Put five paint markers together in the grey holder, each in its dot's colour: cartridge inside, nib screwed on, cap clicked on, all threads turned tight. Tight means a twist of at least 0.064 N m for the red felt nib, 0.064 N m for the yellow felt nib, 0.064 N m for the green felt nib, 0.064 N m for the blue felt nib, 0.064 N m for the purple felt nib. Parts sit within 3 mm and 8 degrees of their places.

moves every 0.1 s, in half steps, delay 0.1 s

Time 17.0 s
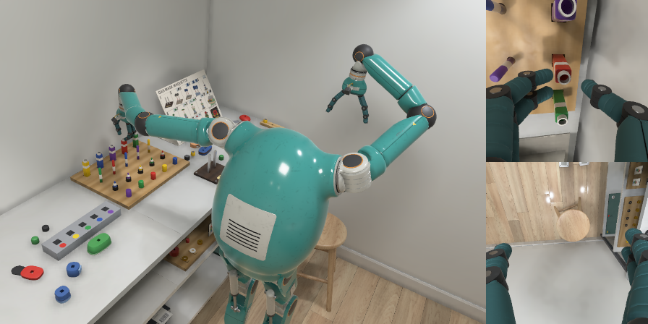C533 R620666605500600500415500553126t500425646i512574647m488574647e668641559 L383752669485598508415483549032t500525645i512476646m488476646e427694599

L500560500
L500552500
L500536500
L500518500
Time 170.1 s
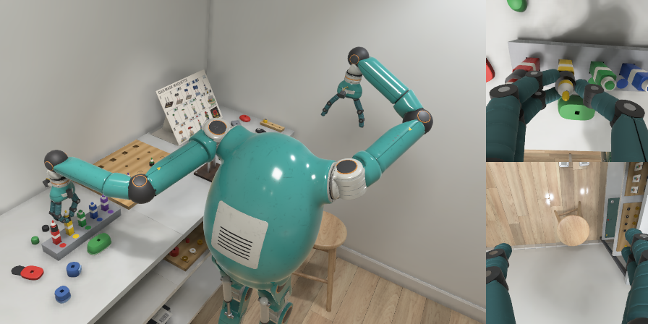C533 R613666595500600500415500553126t500425646i512574647m488574647e661642550 L369750523500600500567500574014t500516645i512484647m488487646e441696503

L500500500502568501500
L500500500
L500500500500504500500
L500500500e498506503
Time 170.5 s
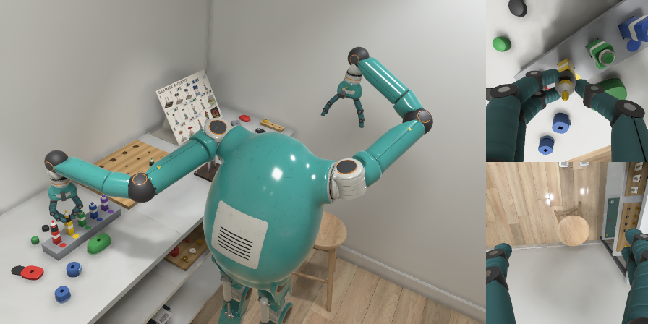C533 R613666595500600500415500553126t500425646i512574647m488574647e661642550 L369750523499600500591500541014t500516645i512484647m488487646e441695503

hold
hold
Lt500491497i500509497m500505499
L500498500t500497499i500503499m500502500
Lt500501500i500499500m500499500
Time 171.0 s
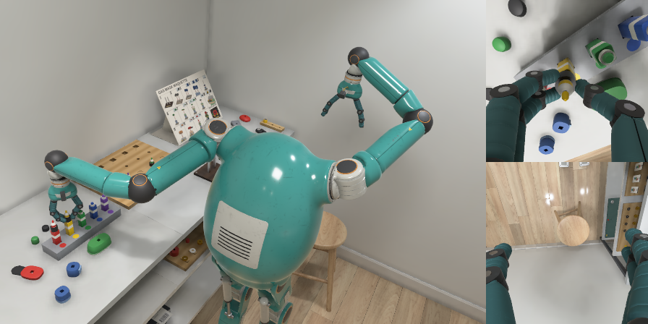C533 R613666595500600500415500553126t500425646i512574647m488574647e661642550 L369750523500600500591500541015t500517645i512484647m488486646e441696503

L500498500500492500500t500502500i500498500m500498500
L500496500501450498500t500503500i500497500m500497500
L499496502501406498500t500504500i500496500m500496500e498512506
L499496502498386499500
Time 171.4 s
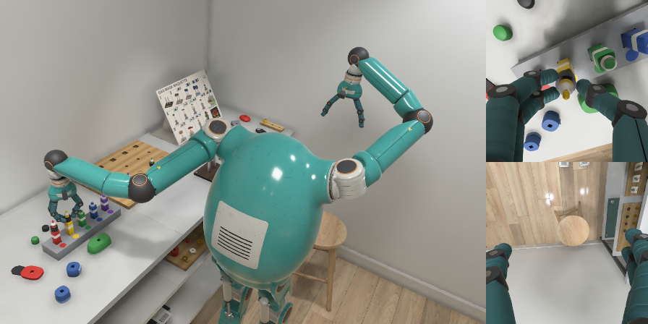C533 R613666595500600500415500553126t500425646i512574647m488574647e661642550 L369749523500600501570500571021t500520646i512480647m488483646e441697504

L499496502498382499500m500497500e498516509
L499496502498382499500m500497500
L498500499498382499500e498518509
L497500500498382499500
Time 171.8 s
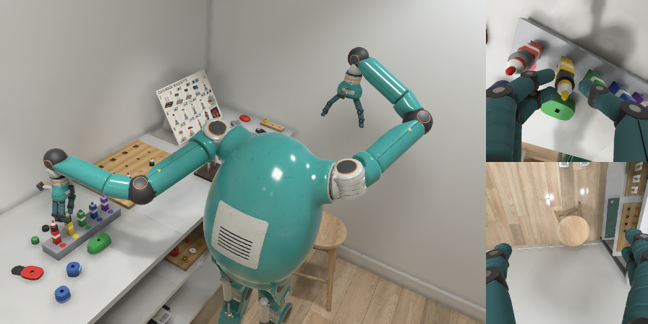C533 R613666595500600500415500553126t500425646i512574647m488574647e661642550 L369748523500600500488500599026t500522646i512478647m488480646e440700505

L498500499498382499500m500499500e497520510
L498500499498384499500
L498502499498382499500e500522513
L498500499498382499500
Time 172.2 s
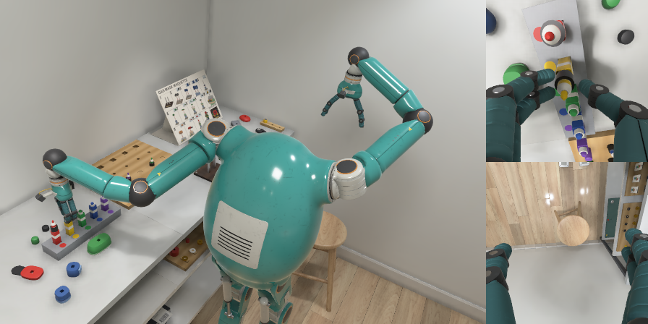C533 R613666595500600499415500553126t500425646i512574647m488574647e661642550 L369748523500600500415500553027t500522646i512478647m488479646e440705508

L500500500498384499500e499522514
L500500497498382499500
L500500497498382499500e498522516
L501500498498382499500
